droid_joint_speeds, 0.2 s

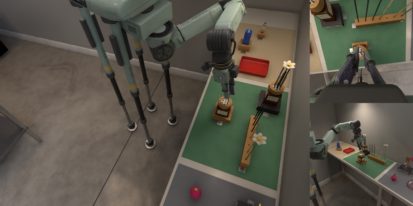R joints -60 110 62 124 73 99 98, 620 -39 168, 26 6 -96, 21 -98 0, 12. Torso joints 618. Base. Camera 830 -571 868, -47 36 -81, 73 68 -12

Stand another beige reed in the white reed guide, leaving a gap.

[0.00, 0.00, 0.00, 0.00, 0.00, 0.00, 0.00, 0.88, 0.000, 0.000, 0.000, 0.00]
